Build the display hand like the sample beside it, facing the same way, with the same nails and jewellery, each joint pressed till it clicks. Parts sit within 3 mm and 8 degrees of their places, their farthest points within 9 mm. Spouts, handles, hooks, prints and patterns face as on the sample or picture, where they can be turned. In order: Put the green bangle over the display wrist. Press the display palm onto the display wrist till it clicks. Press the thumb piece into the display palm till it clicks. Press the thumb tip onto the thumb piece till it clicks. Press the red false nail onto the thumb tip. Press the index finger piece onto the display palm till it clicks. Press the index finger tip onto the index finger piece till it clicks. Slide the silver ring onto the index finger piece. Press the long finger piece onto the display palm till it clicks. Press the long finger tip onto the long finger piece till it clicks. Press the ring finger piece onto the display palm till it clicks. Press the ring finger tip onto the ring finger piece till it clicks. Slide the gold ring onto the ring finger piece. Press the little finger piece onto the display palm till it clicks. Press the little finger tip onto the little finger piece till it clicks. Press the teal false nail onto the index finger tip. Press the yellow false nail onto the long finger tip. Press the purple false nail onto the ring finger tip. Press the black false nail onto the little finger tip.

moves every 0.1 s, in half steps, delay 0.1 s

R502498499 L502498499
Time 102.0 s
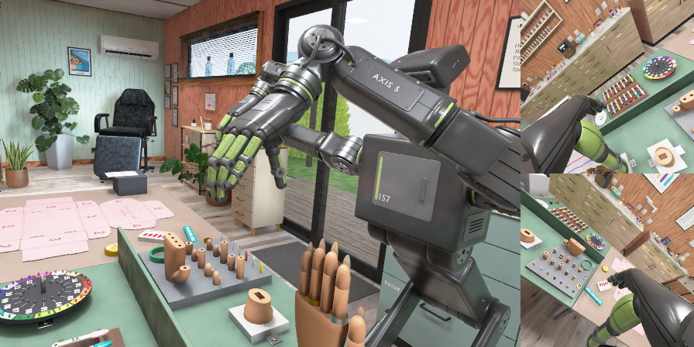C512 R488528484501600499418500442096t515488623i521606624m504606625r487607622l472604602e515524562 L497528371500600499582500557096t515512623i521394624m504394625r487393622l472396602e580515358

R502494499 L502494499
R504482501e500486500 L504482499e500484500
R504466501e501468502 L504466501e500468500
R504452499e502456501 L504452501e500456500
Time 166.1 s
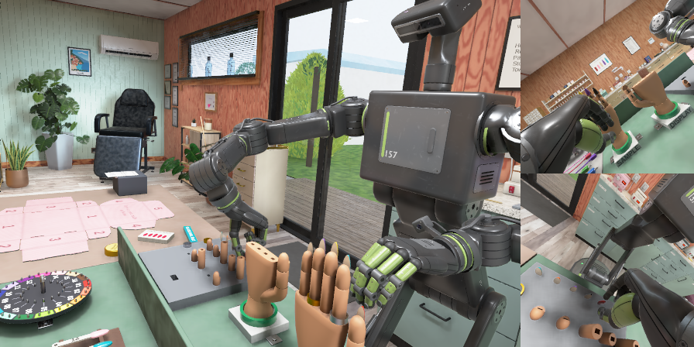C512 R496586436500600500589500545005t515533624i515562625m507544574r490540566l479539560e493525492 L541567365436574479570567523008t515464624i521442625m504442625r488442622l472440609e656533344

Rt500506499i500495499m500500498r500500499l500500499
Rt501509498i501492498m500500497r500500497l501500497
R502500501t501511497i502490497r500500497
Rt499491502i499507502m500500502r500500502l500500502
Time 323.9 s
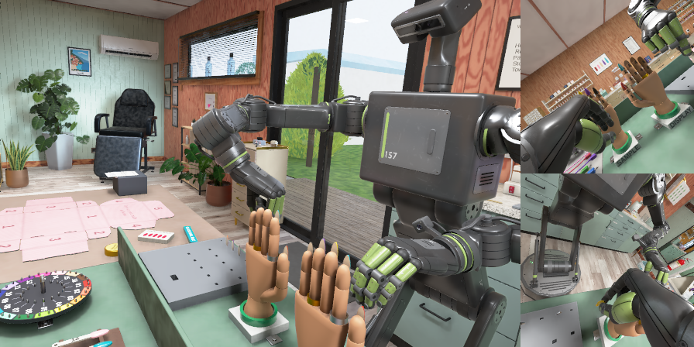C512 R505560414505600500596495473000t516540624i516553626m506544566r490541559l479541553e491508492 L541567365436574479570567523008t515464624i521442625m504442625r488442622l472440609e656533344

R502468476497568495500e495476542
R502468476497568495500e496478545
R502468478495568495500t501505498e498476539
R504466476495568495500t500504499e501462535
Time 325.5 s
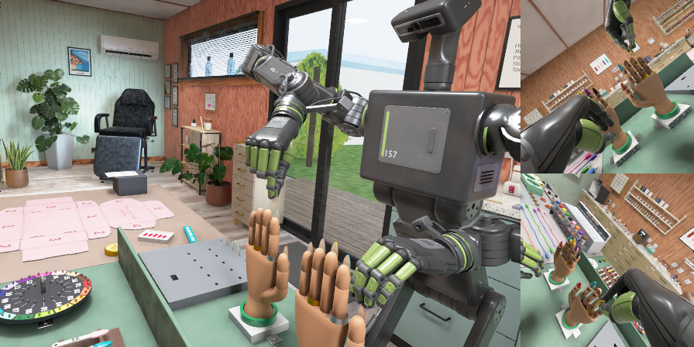C512 R507537393493599485448483416000t516540624i517553625m506544566r490541559l479541553e498474493 L541567365436574479570567523008t515464624i521442625m504442625r488442622l472440609e656533344

R504470476497562503500t501509497i502491497m500500497l500501498e544466419
R503478482497552503500t501510497i502490497r500501498e539478430
R503488488498538501500t501506498i501493498e531490446
R500510494500524500500t500503499i500496498m500500501r500501500l500500501
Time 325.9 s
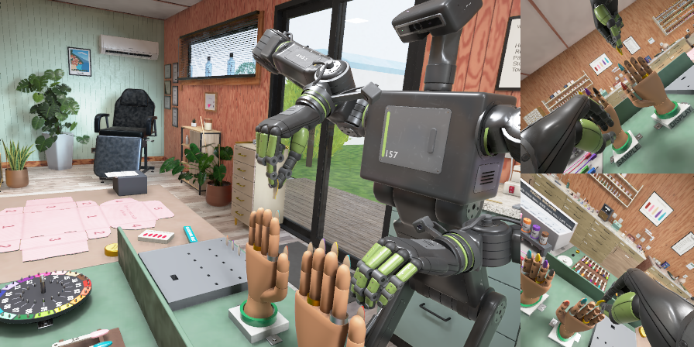C512 R507531388484598487417480448000t516541624i517553625m506545563r490542557l478542551e506468477 L542567364436574479570567524008t515464624i521442625m504442625r488442622l472440609e656533344

R498526499500514500500m500500502r500500502l501499502
R499528502r500499502
R501520502m500500502r500499502
R503510503
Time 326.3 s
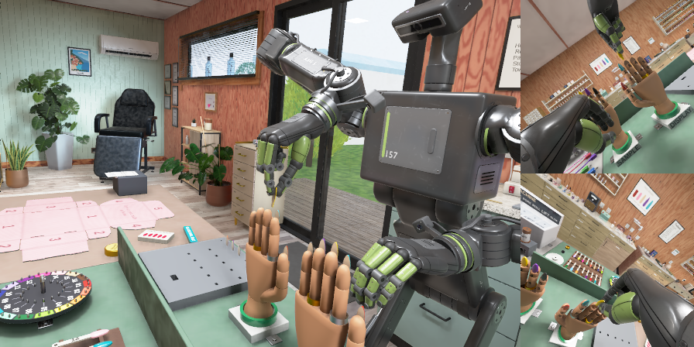C512 R507535387483598488411479458000t516540624i517553625m506545565r490542558l479541553e508469471 L541567365436574479570567523008t515464624i521442625m504442625r488442622l472440609e655533344

hold
hold
hold
hold
R495500503
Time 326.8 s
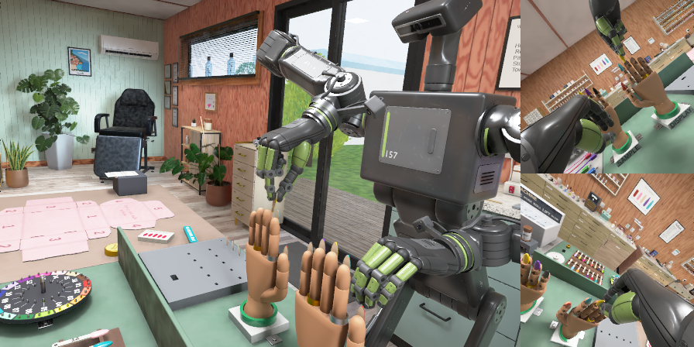C512 R507536387483598488412479458000t516540624i517553625m506545566r490542559l479541553e508470471 L541567365436574479570567523008t515464624i521442625m504442625r488442622l472440609e656533344

R493504502502500501500
R493506502
R496506501
hold
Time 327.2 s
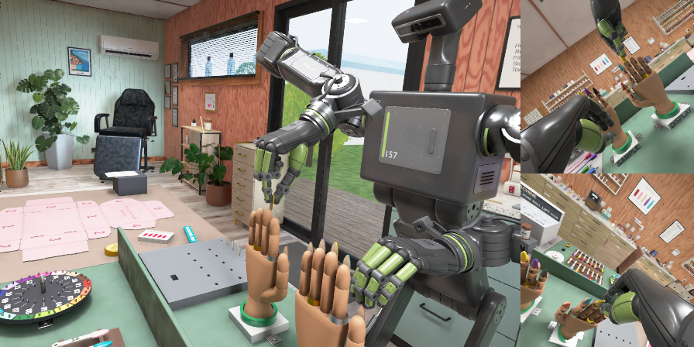C512 R506538386482598489412480458000t516540624i517553625m506545566r490542559l479541553e508471471 L541567365436574479570567523008t515464624i521442625m504442625r488442622l472440609e656533344

hold
R499498504500500500500
hold
hold
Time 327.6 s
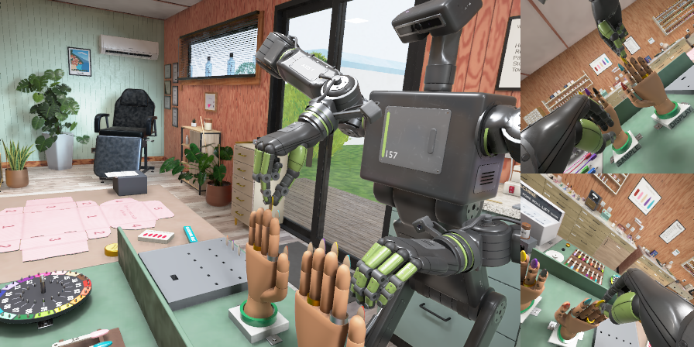C512 R506538386482598490412480458000t516540624i517553625m506545566r490542559l479541553e508471471 L541567365436574479570567523008t515464624i521442625m504442625r488442622l472440609e656533344

hold
R501498502502500501500
hold
R502498501502500501500
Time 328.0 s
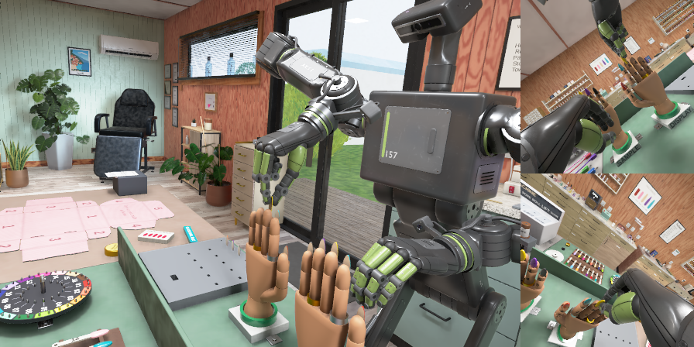C512 R506538386482598490412480458000t516540624i517553625m506545566r490542559l479541553e508471470 L541567365436574479570567523008t515464624i521442625m504442625r488442622l472440609e656533344

R499500502501502502500
R499506502
R499508502
R501504502
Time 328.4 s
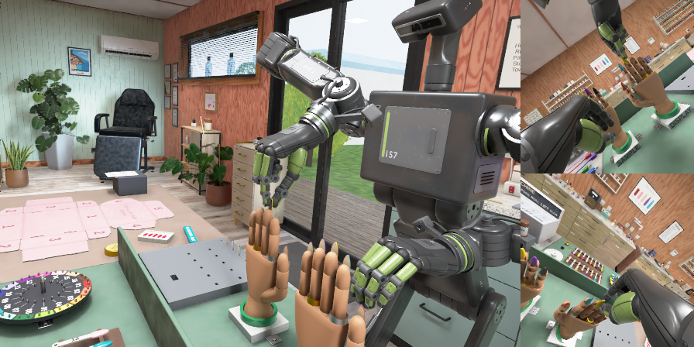C512 R506539386481598491412479458000t515540624i517553625m506545566r490542559l479541553e508471469 L541567365436574479570567523008t515464624i521442625m504442625r488442622l472440609e656533344

R501502504
hold
hold
Rt502505498i501494498l500500501
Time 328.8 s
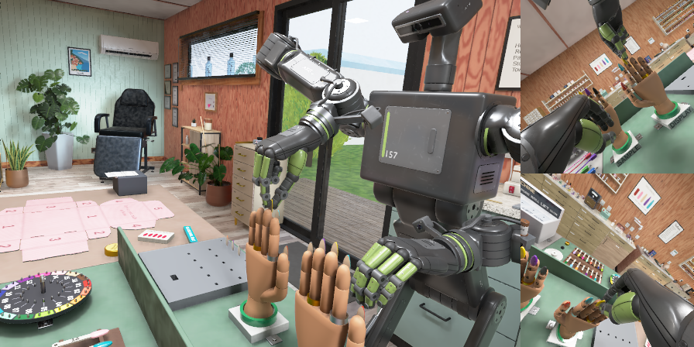C512 R506540386481598491412479458000t515540624i517554625m506545566r490542559l479541553e508472469 L541567365436574479570567523008t515464624i521442625m504442625r488442622l472440609e656533344

R501500502497500503500t502508497i501491497m500500499r500500499l500500499
R501500502497500505500t502509497m500500498r500501498
R501500502497500505500t502510497i502489496l500501498
R499500502497500505500t502512496i502487495m500500498r500501498
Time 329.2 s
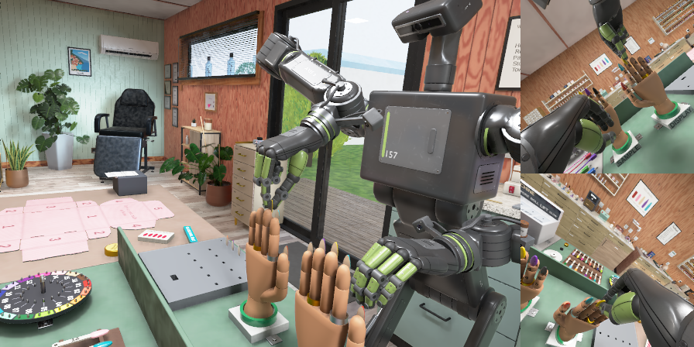C512 R506540386478597489412476459000t515541624i517553625m507545565r490543557l478541552e508472469 L541567365436574479570567523008t515464624i521442625m504442625r488442622l472440609e656533344

R499500504497500505500t503514495i503485494
R499500504497500505500t503516494i503483493e505494495
R501500504497500505500t503518492i503481491
R501498502497500505500t503516493i501483492m500501499l500500499
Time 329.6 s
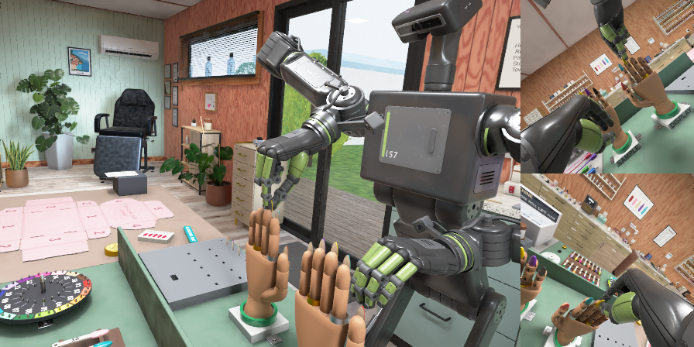C512 R505540386475596488413472459000t516541624i519552625m507545563r490543556l478542551e509471468 L541567365436574479570567523008t515464624i521442625m504442625r488442622l472440609e656533344

R501498502497502505500t502509497i500490496
R499498502497502505500t502508498i500491497
R499498504497500505500
R499500504497500505500t503509497
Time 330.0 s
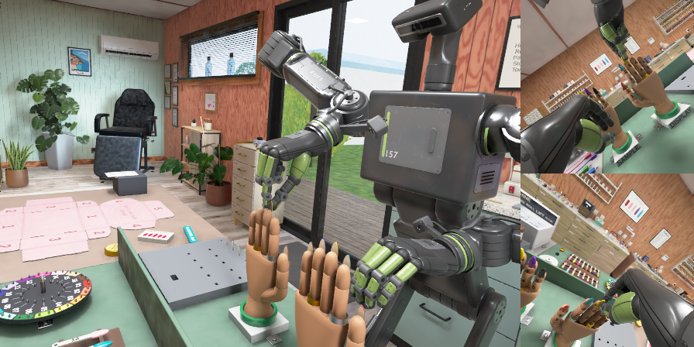C512 R505540386471595485414468460000t515540624i516553625m507546563r490543556l478542551e509471467 L541567365436574479570567523008t515464624i521442625m504442625r488442622l472440609e656533344

R499500504497500505500
R501500502497500505500
R501500502497502505500t503511496i502488495
R499500502495502505500t503513495i502486494
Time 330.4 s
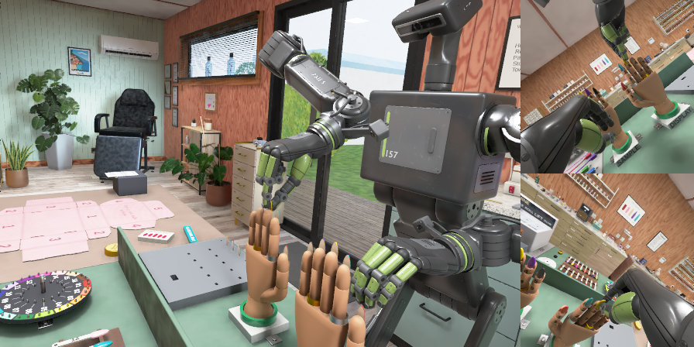C512 R505540386468593483415464461000t515541624i516553626m507546563r490543556l478542551e510471467 L541567365436574479570567523008t515464624i521442625m504442625r488442622l472440609e655533344

R499500504497500505500t504516494i503484493
R499500504497500505500t504518493i503483492
R499500502496500507500t504520492i504481491e497512495
R499504502497500505500t504521491i503479490e491522496
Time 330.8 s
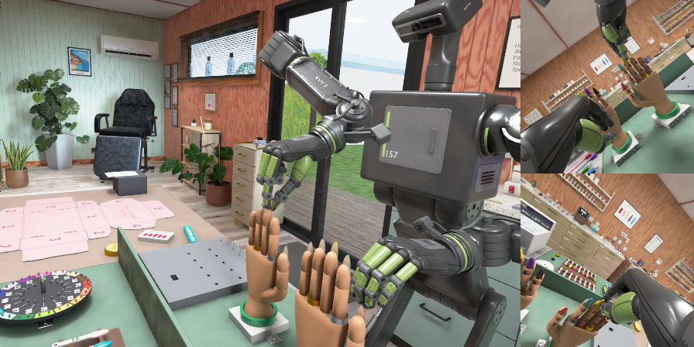C512 R505540386464591481417459463000t516541624i519552625m507546563r490543556l478542551e510471466 L541567365436574479570567523008t515464624i521442625m504442625r488442622l472440609e655533344

R499510504t504520491e491522496
R499518504i504480490e493520494
R499520504
R499520504500500500500
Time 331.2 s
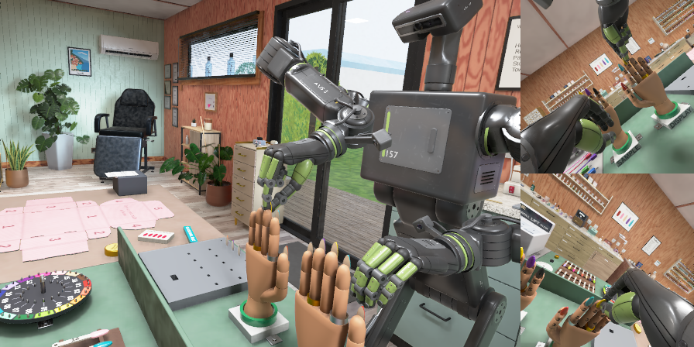C512 R506541386462590479418457463000t514543623i516553625m507546563r490543556l478542551e508475466 L542566365436574479570567523008t515464624i521442625m504442625r488442622l472440609e655533344

R497520503t505517493
hold
hold
R499508502t503508497i502489496
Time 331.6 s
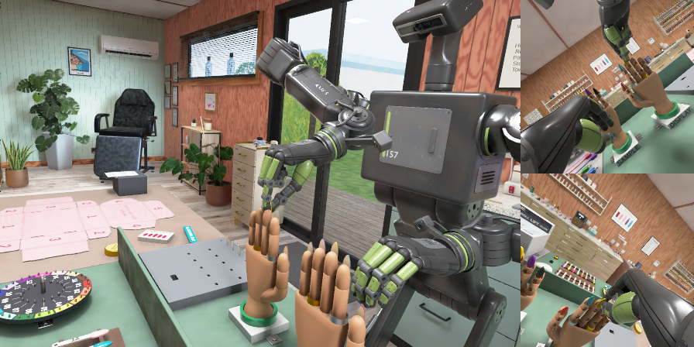C512 R506541387461590478418456464000t515543623i516554625m507546563r490543556l478542551e508475466 L542566365436574479570567523008t515464624i521442625m504442625r488442622l472440609e655533344

R499500502t500501500i500499500
R499498502t500498500i500502500
Rt500496500i499504500
Rt500494500i499506499m500500502r500499502l500499501
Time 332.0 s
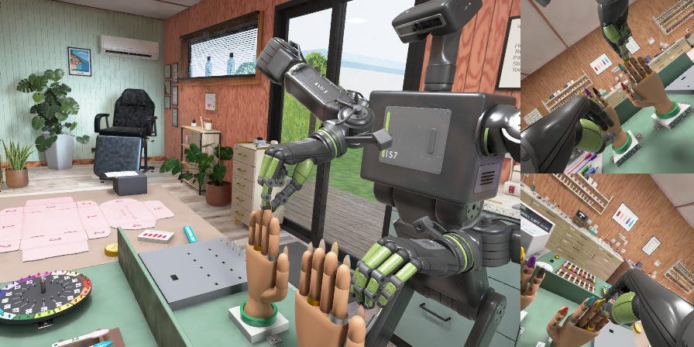C512 R506541386462590479418457463000t514541623i516556626m507546563r490543556l478542551e508475466 L541567364436574479570567523008t515464624i521442625m504442625r488442622l472440609e655533344

Rt501491501i499506500m500498506r500498504l501498505
Rt501494501i500503500m500499504r500499503l501499504
Rm500499506r500499506l501498504
R501496504t500498500i500501500m500501504l501499504
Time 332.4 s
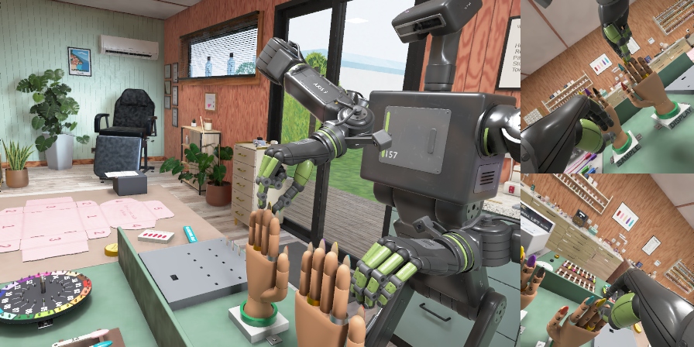C512 R506541387462590479417457463005t515533624i516561625m507544567r490541560l478540555e508475466 L541567365436574479570567523008t515464624i521442625m504442625r488442622l472440609e656533344

R501486502r500499505l500499504
R499474504m500500502r500500502
R497466510r500500502
R495468517501500498500m499500502
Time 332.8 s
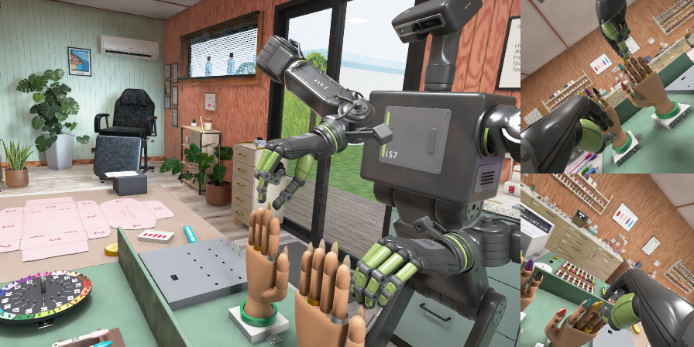C512 R506538387462590479417457463007t515532624i516563625m507544572r490540565l478539559e508474467 L541567365436574479570567523008t515464624i521442625m504442625r488442622l472440609e656533344

R492486529502500494500m499500502l501500501
R489512541504500493500t500500501e485496531
R483532556504500491500m500499501e480504538
R480542567507498489500
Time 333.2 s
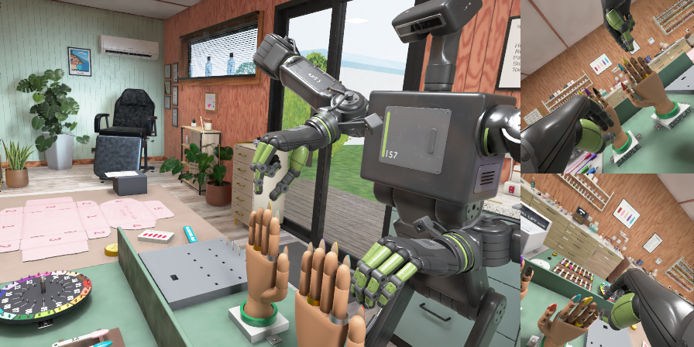C512 R504537393466592481416461462007t515531624i516563625m506544574r490540566l479539560e506472473 L541567365436574479570567523008t515464624i521442625m504442625r488442622l472440609e656533344

R478546575507498487500
R478550577507498487500
R478550577507500487500e472520565
R478550577508500486500e478520567
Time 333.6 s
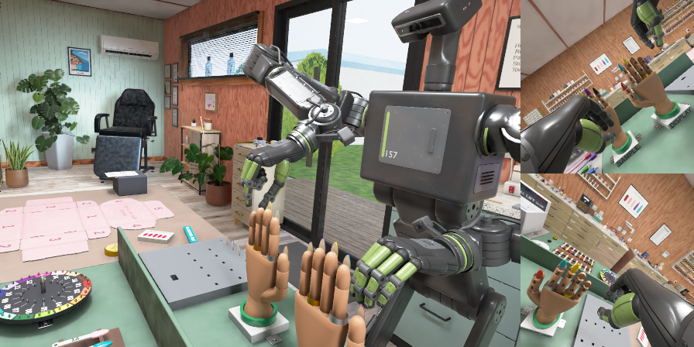C512 R499548409475596486413471459006t515532625i516563625m506543574r490540566l479539560e499476486 L541567365436574479570567523008t515464624i521442625m504442625r488442622l472440609e656533344

R478548575507498487500e482520570
R478550575507498487500
R478548577507500487500
R476548576506500487500e487546588
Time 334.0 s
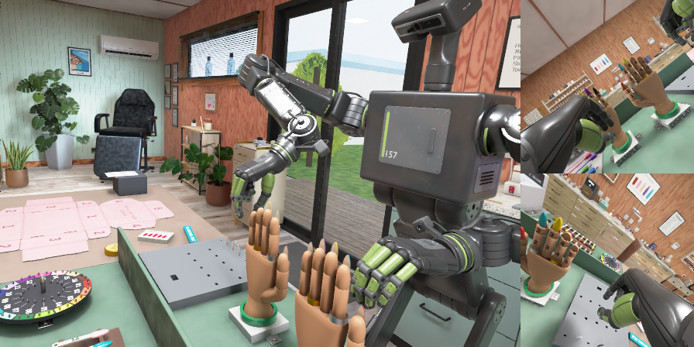C512 R494559425484598491411482457006t515532625i516563625m506543574r490540566l479539560e495480501 L541567365436574479570567523008t515464624i521442625m504442625r488442622l472440609e656533344

R476548574506498487500e489564594
R478550577507498487500e498566595
R479546571507498489500e508560589
R481544565507500489500e513548578
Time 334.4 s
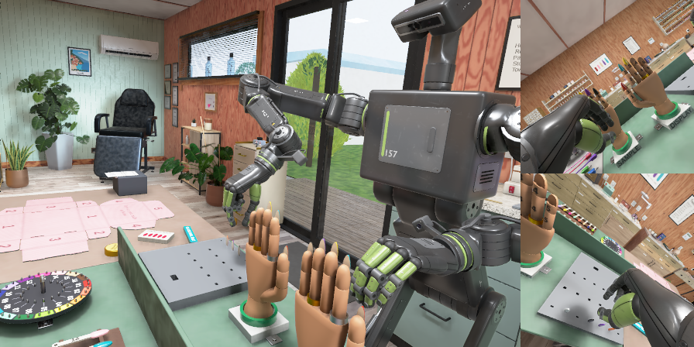C512 R489570441494600496411493456006t515532625i516563625m506543574r490540566l479539560e493492520 L541567365436574479570567523008t515464624i521442625m504442625r488442622l472440609e656533344

R484538552506500491500
R489536534503500495500
R495542519e503534519
R498544508501500498500e499538502
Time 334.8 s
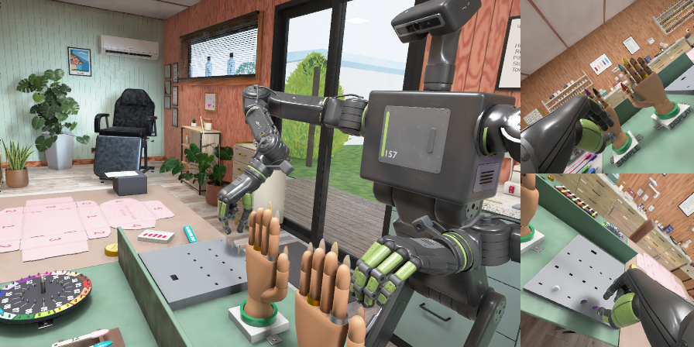C512 R486579451500600499410499455006t515532625i516563625m506543574r490540566l479539560e495500532 L541566365436574479570567523008t515464624i521442625m504442625r488442622l472440609e656533344

R501534502
R502520501
R502508501
R502502501
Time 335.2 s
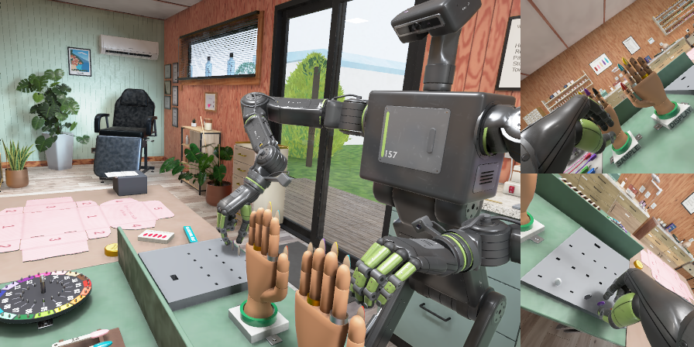C512 R486586451501600500410500455006t515532625i516563625m506543574r490540566l479539560e495505533 L541567365436574479570567523008t515464624i521442625m504442625r488442622l472440609e656533344

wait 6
R502498499
hold
hold
hold
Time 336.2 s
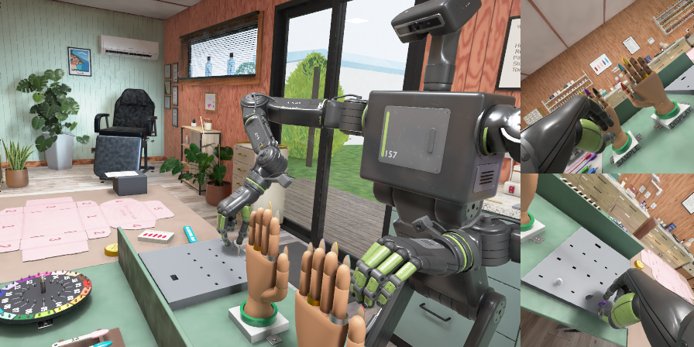C512 R487586451500600500410500455006t515532625i516563625m506543574r490540566l479539560e495506532 L541567365436574479570567523008t515464624i521442625m504442625r488442622l472440609e656533344

R501498502t500506500i500495500
hold
R499498502t500506500i500495500
R499498502t500506500i501495500
Rt500506500i501495500
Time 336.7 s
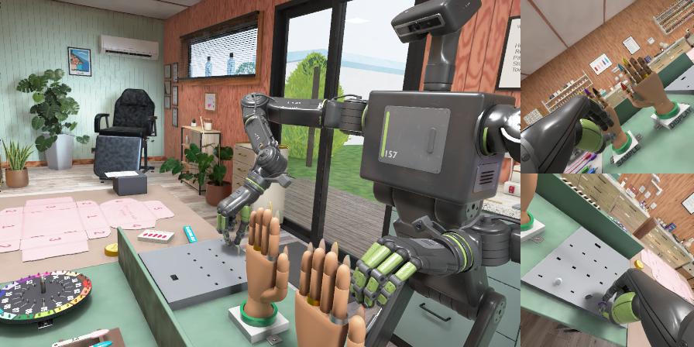C512 R486586451500600500411500455000t515538625i516557626m506543574r490540566l479539560e495506532 L541567365436574479570567523008t515464624i521442625m504442625r488442622l472440609e656533344

Ri501494500
R502490501t500504499i500497499
R502478501t501508497i501493497m500500499r500500498l500501498
R503464497499500502500t501512495i502490495m500500497r500500497l500500497
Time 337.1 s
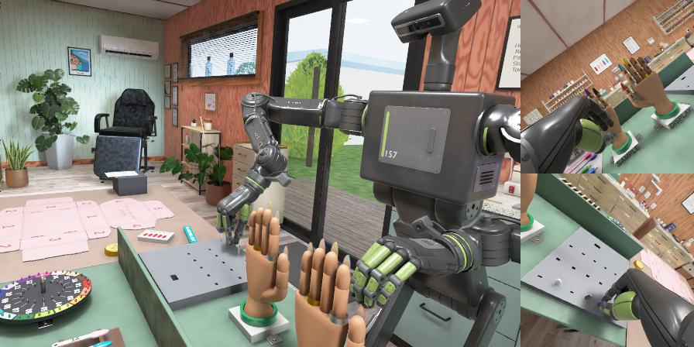C512 R486585451500600500411500455000t515541625i516555626m506543574r490540566l479539560e495505532 L541567365436574479570567523008t515464624i521442625m504442625r488442622l472440609e656533344

R507450487t501512495i502489495l501500497
R513442468499500504500i502488496m500500497r500500497l501500497e492472477
R518442449497500503500m500500497r500500497e487466449
R520440433497500505500m500500497r500500497l500500498
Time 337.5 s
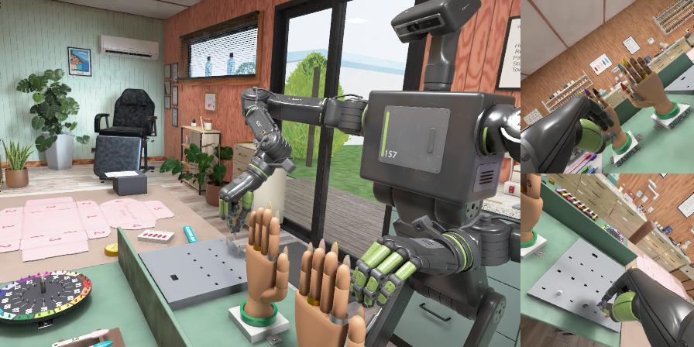C512 R488575446498600499411498455000t515542624i517554626m506543570r490540562l479539556e495501531 L541566365436574479570567523008t515464624i521442625m504442625r488442622l472440609e656533344

R524436424496500507500m500500497r500500497l500500498
R527432420496500507500
R527432420494502507500t502512496m500500497r500501497l500501498
R525432422494502507500e501464419
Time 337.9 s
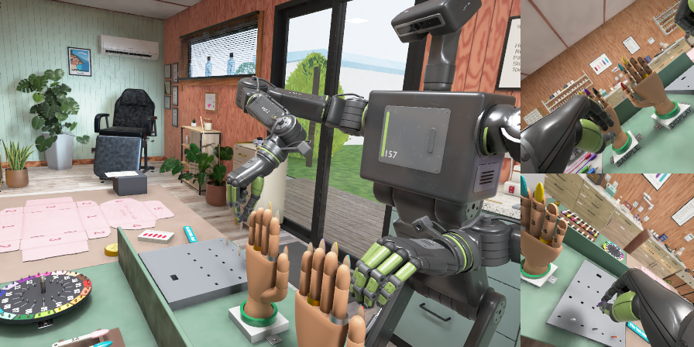C512 R493561430494600496411493456000t515542624i517554626m506544567r491540559l479539553e492495515 L541567365436574479570567523008t515464624i521442625m504442625r488442622l472440609e656533344

R525432422496500507500m500500497e507460419
R525432420496500507500m500501498r499501498l500501499e513458419
R525432420494500507500
R525432422494500507500
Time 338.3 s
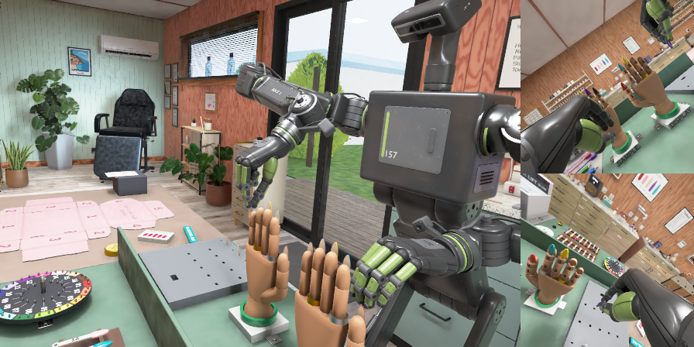C512 R499545410488599492411486457000t515542624i517554626m506544564r490542556l478541551e494485494 L541567365436574479570567523008t515464624i521442625m504442625r488442622l472440609e656533344

R524434426494502507500
R522440431495500505500
R518454447497500505500e524478448
R512476462e518484461
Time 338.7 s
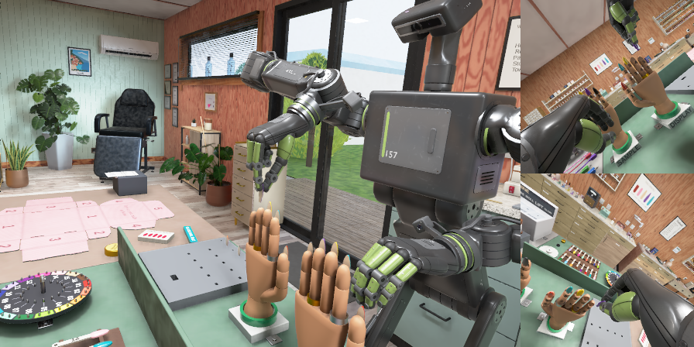C512 R503534396485598489411482458000t515542624i517554626m506545564r490542556l478541551e498480483 L541567364436574479570567523008t515464624i521442625m504442625r488442622l472440609e656533344

R508504477497500503500
R503522490
R501524498
R499516502
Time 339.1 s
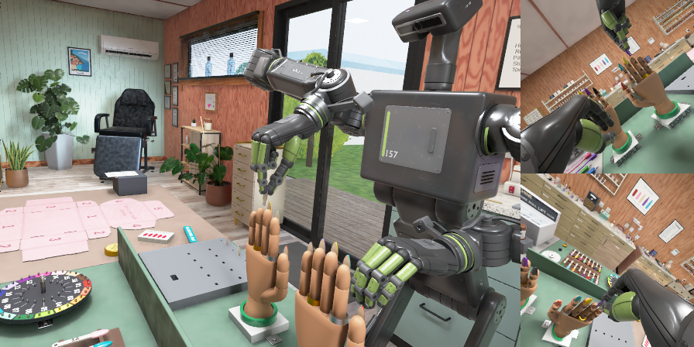C512 R504536391483598488412479458000t515542624i517554626m506545564r490542556l478541551e500480477 L541567365436574479570567523008t515464624i521442625m504442625r488442622l472440609e656533344

hold
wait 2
R501498504
hold
hold
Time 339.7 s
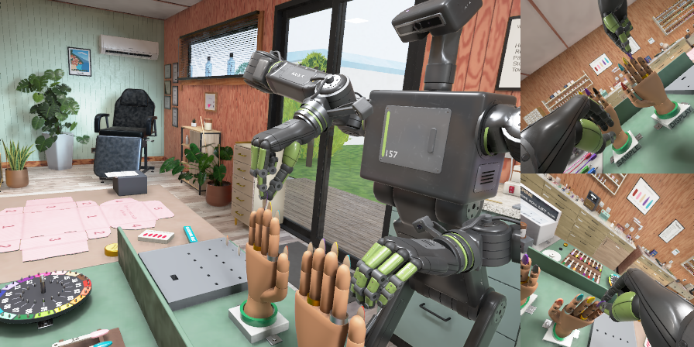C512 R504537391483598488412479458000t515542624i517554626m506545564r490542556l478541551e500481476 L541567365436574479570567523008t515464624i521442625m504442625r488442622l472440609e656533344

hold
hold
hold
R501498504
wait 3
R499500502
R498502501498500501500
R498506501
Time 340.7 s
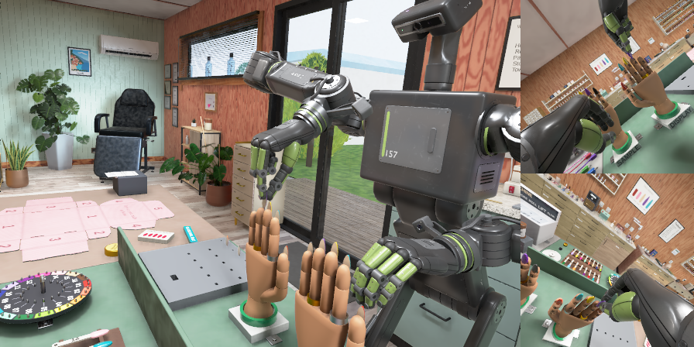C512 R504537391483598488412479458000t515542624i517554626m506545564r490542556l478541551e500481476 L541567365436574479570567523008t515464624i521442625m504442625r488442622l472440609e656533344

R499506502499502502500
R499502502499502502500t503511496m500501499r500501499l500501499
hold
hold
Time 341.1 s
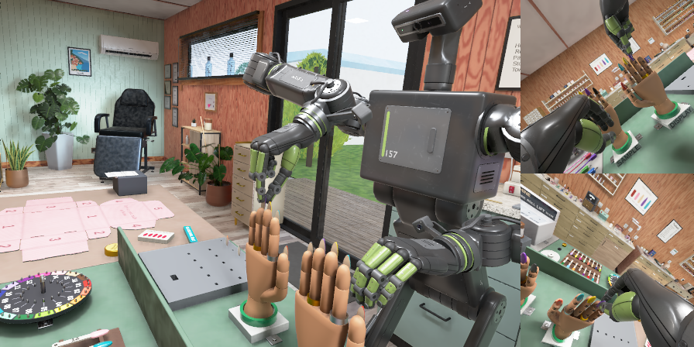C512 R504539391481597487412478459000t516542624i517554626m506545563r490542556l478542551e500482476 L541567365436574479570567523008t515464624i521442625m504442625r488442622l472440609e656533344

hold
hold
R501498502498498499500
hold
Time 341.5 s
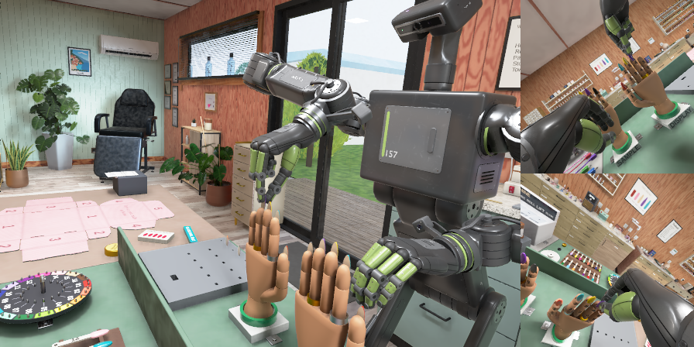C512 R504539391481597487412478459000t516542624i517554626m506546563r490543555l478542550e500482476 L541567365436574479570567523008t515464624i521442625m504442625r488442622l472440609e656533344

R501502502
R499504502498500499500
R499506502
R501506504
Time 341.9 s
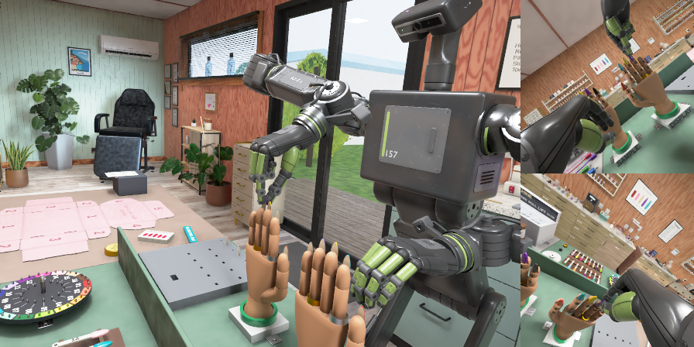C512 R504539390482597486412478459000t516542624i517554626m506546563r490543555l478542550e500483476 L541567365436574479570567523008t515464624i521442625m504442625r488442622l472440609e656533344

R501504504
hold
hold
hold
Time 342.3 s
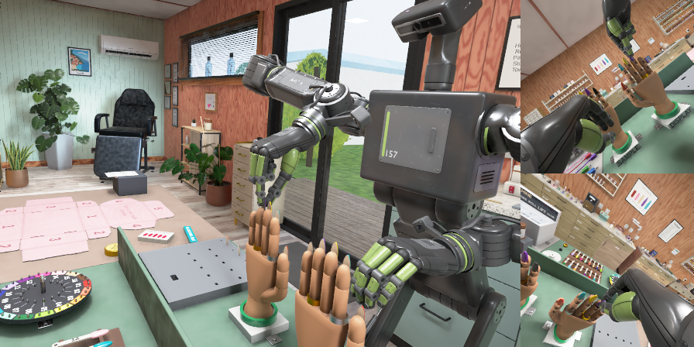C512 R504540391482597486412477459000t516542624i517554626m506546563r490543555l478542550e499483476 L541567365436574479570567523008t515464624i521442625m504442625r488442622l472440609e656533344

R499500502499500502500t503514495i502486494r500500501l500500501
R499500502497500503500t503521491i503479490
R501500502497500505500t504522490i504478489
R499500504497502505500r500501500
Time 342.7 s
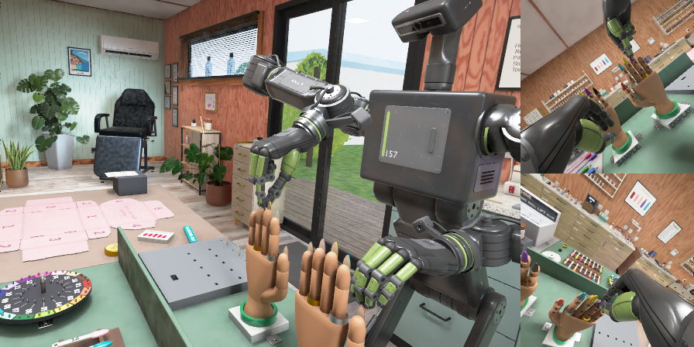C512 R503540390480597484412475459000t516542624i517553625m506546563r490543556l478542551e499483476 L541567365436574479570567523008t515464624i521442625m504442625r488442622l472440609e656533344

R499500504497502505500
R499500502497500505500
R499500502497500505500
R499500504495502505500e503496497
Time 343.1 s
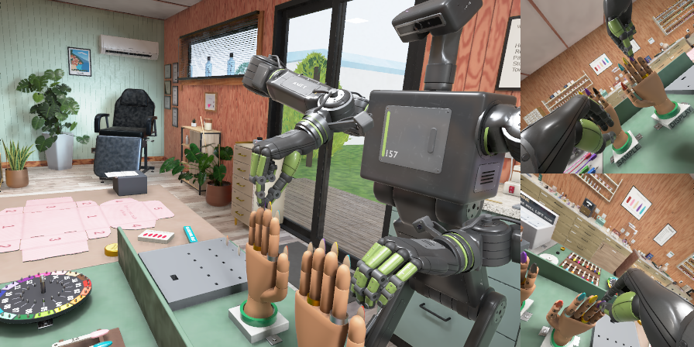C512 R503540390476596482413471460000t516542624i516553625m506546563r490543556l478542551e499484475 L542567365436574479570567523008t515464624i521442625m504442625r488442622l472440609e656533344

R499500504495502505500
R499500502497502505500
R499504502
R499510502497500503500
